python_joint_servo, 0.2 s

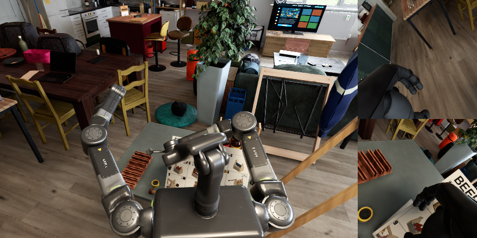R joints 111 0 -107 104 68 -78 107, 416 100 185, 0 0 -100, 100 3 0, 49, tips 15 15 124, 23 79 125, 6 79 125, -10 40 66, -22 39 59. L joints 108 32 -102 44 64 -96 84, 629 449 303, 0 1 -100, -20 -98 -1, 37, tips 15 -21 125, 24 -73 125, 6 -72 125, -10 -40 66, -21 -39 59. Torso joints 314. Base. Camera -322 99 993, 81 -5 -59, -5 -100 1
right.servo_j([1.940, 0.006, -1.863, 1.810, 1.192, -1.357, 1.869])
right.gripper.move(0.049)
right.move_thumb(0.015, 0.015, 0.124)
right.move_index(0.023, 0.079, 0.125)
right.move_middle(0.006, 0.079, 0.125)
right.move_ring(-0.010, 0.040, 0.066)
right.move_little(-0.022, 0.039, 0.059)
left.servo_j([1.888, 0.566, -1.777, 0.761, 1.117, -1.674, 1.471])
left.gripper.move(0.037)
left.move_thumb(0.015, -0.021, 0.125)
left.move_index(0.024, -0.073, 0.125)
left.move_middle(0.006, -0.072, 0.125)
left.move_ring(-0.010, -0.040, 0.066)
left.move_little(-0.021, -0.039, 0.059)
torso.move(0.314)
base.move(0.000, 0.000, 0.000)

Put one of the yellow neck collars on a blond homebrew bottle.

right.servo_j([1.804, -0.039, -1.856, 1.751, 1.044, -1.302, 1.750])
right.move_thumb(0.015, 0.014, 0.124)
right.move_ring(-0.010, 0.041, 0.066)
right.move_little(-0.021, 0.039, 0.059)
left.servo_j([1.896, 0.563, -1.776, 0.757, 1.117, -1.680, 1.466])
left.gripper.move(0.038)
left.move_middle(0.006, -0.073, 0.125)
left.move_ring(-0.010, -0.040, 0.065)
left.move_little(-0.021, -0.039, 0.058)
torso.move(0.310)
